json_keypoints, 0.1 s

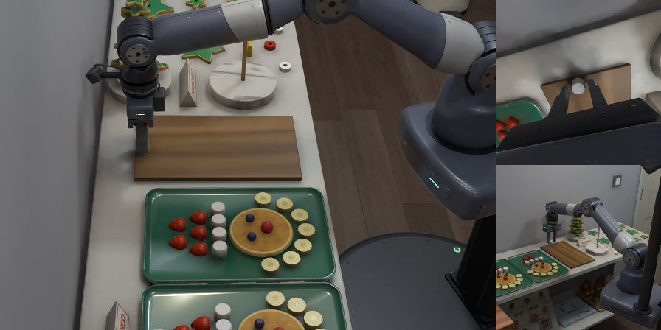R 695 -152 39, -1 -1 -100, -26 -97 1, 38. Base. Camera 987 1022 1081, -30 -68 -68, -93 36 5
{"arm": {"points": [695.7, -151.5, 159.4, 702.6, -124.2, 39.3, 687.6, -180.0, 39.6]}, "base": [0.0, 0.0, 0.000]}

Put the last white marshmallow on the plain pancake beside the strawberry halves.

{"arm": {"points": [695.7, -152.4, 153.6, 702.6, -124.1, 33.7, 687.5, -179.9, 33.5]}}
